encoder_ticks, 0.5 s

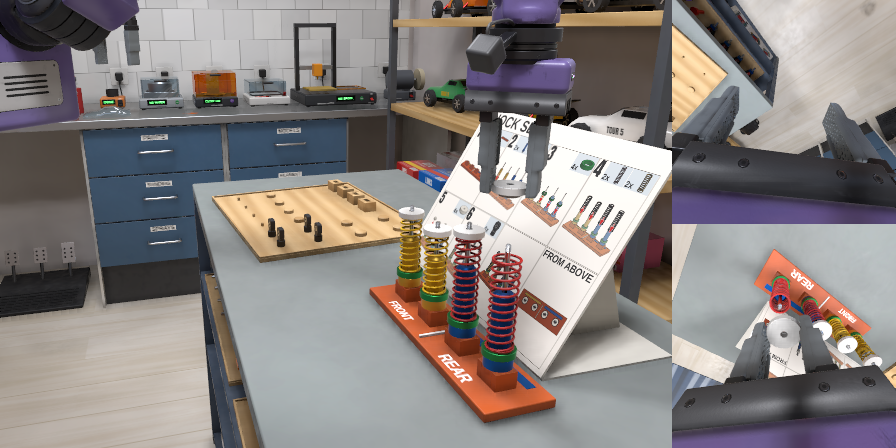R joints 153 55 -81 57 44 -80 -74, 137 -819 1068, 1 1 -100, -7 100 0, 35. L joints 155 13 23 102 -4 -72 49, 489 165 1153, 0 0 -100, 0 100 0, 94. Torso joints 837. Base. Camera -474 -966 1220, 82 48 -31, 50 -86 0
3791,2669,1129,2697,2552,1135,1207,35,3812,2200,2310,3206,2002,1228,2600,94,837,0,0,2048

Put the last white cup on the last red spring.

3785,2695,1133,2677,2549,1146,1210,0,3813,2199,2310,3207,2002,1228,2601,94,837,0,0,2048
